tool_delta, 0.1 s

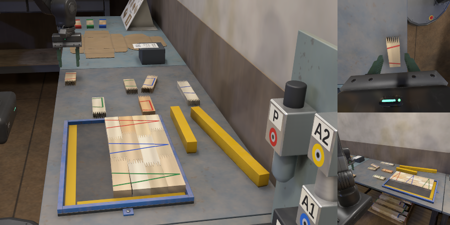R -390 538 1669, 1 100 -1, -98 1 -17, 57. Base. Camera 619, 1 41 91, 100 -2 0

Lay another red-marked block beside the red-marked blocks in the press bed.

R488501520500499500500 B500500500
